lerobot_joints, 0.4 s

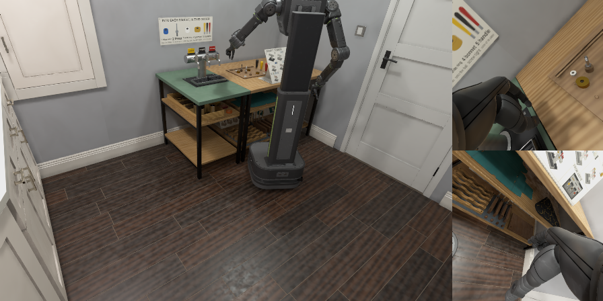R joints -40 14 0 83 -1 -11 2, 164 -301 721, -7 -18 -98, 99 13 -10, 81, tips 13 -10 103, 18 89 104, 3 90 105, -11 90 102, -24 88 86. L joints 16 38 -23 82 15 -57 46, 546 379 932, 0 0 -100, -91 -42 0, 10, tips 13 -23 104, 13 -56 106, 5 -36 62, -9 -34 55, -18 -33 50. Torso joints 923. Base. Camera -1855 707 1515, 83 -12 -55, -11 -99 5
{"right_j1.pos": -39.8, "right_j2.pos": 13.5, "right_j3.pos": -0.5, "right_j4.pos": 83.5, "right_j5.pos": -1.1, "right_j6.pos": -11.5, "right_j7.pos": 1.8, "right_grip.pos": 100, "right_thumb_x.pos": 12.6, "right_thumb_y.pos": -10.4, "right_thumb_z.pos": 103.3, "right_index_x.pos": 17.7, "right_index_y.pos": 89.0, "right_index_z.pos": 104.2, "right_middle_x.pos": 3.4, "right_middle_y.pos": 89.7, "right_middle_z.pos": 105.3, "right_ring_x.pos": -10.5, "right_ring_y.pos": 90.0, "right_ring_z.pos": 102.2, "right_little_x.pos": -23.6, "right_little_y.pos": 87.9, "right_little_z.pos": 85.7, "left_j1.pos": 16.3, "left_j2.pos": 38.4, "left_j3.pos": -22.8, "left_j4.pos": 82.0, "left_j5.pos": 15.5, "left_j6.pos": -57.2, "left_j7.pos": 45.7, "left_grip.pos": 13, "left_thumb_x.pos": 12.5, "left_thumb_y.pos": -23.0, "left_thumb_z.pos": 104.4, "left_index_x.pos": 12.8, "left_index_y.pos": -55.7, "left_index_z.pos": 105.6, "left_middle_x.pos": 5.4, "left_middle_y.pos": -36.4, "left_middle_z.pos": 62.1, "left_ring_x.pos": -8.5, "left_ring_y.pos": -34.1, "left_ring_z.pos": 55.4, "left_little_x.pos": -18.1, "left_little_y.pos": -32.6, "left_little_z.pos": 50.1, "t1.pos": 923.2, "forward.pos": 0.0, "left.pos": 0.0, "turn_left.pos": 0.0}

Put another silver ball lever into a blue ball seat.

{"right_j1.pos": -39.5, "right_j2.pos": 14.0, "right_j3.pos": -0.8, "right_j4.pos": 83.1, "right_j5.pos": -0.6, "right_j6.pos": -11.4, "right_j7.pos": 2.0, "right_grip.pos": 100, "right_thumb_x.pos": 12.5, "right_thumb_y.pos": -10.3, "right_thumb_z.pos": 103.3, "right_index_x.pos": 17.8, "right_index_y.pos": 89.0, "right_index_z.pos": 104.3, "right_middle_x.pos": 3.3, "right_middle_y.pos": 89.6, "right_middle_z.pos": 105.3, "right_ring_x.pos": -10.6, "right_ring_y.pos": 89.9, "right_ring_z.pos": 102.2, "right_little_x.pos": -23.7, "right_little_y.pos": 87.8, "right_little_z.pos": 85.8, "left_j1.pos": 16.7, "left_j2.pos": 38.0, "left_j3.pos": -23.0, "left_j4.pos": 81.8, "left_j5.pos": 15.2, "left_j6.pos": -57.6, "left_j7.pos": 45.7, "left_grip.pos": 13, "left_thumb_x.pos": 12.6, "left_thumb_y.pos": -22.4, "left_thumb_z.pos": 104.4, "left_index_x.pos": 12.6, "left_index_y.pos": -55.2, "left_index_z.pos": 105.5, "left_middle_x.pos": 5.4, "left_middle_y.pos": -36.5, "left_middle_z.pos": 62.0, "left_ring_x.pos": -8.6, "left_ring_y.pos": -34.2, "left_ring_z.pos": 54.8, "left_little_x.pos": -17.8, "left_little_y.pos": -32.7, "left_little_z.pos": 50.0, "t1.pos": 923.2, "forward.pos": 4.9, "left.pos": -7.7, "turn_left.pos": -1.3}
